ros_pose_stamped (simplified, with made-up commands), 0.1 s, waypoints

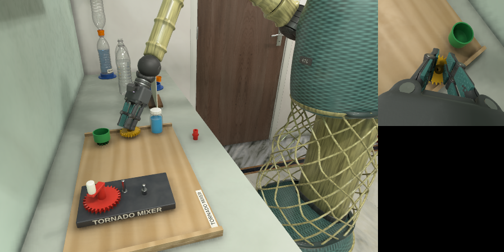R 886 -114 63, 49 31 -81, 54 -84 0, 20. Camera 971 745 478, -32 -83 -45, -93 36 0
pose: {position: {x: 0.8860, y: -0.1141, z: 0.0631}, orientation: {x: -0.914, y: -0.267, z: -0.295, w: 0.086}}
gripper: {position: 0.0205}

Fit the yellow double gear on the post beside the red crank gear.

pose: {position: {x: 0.8874, y: -0.1048, z: 0.0757}, orientation: {x: -0.912, y: -0.267, z: -0.298, w: 0.085}}
gripper: {position: 0.0000}
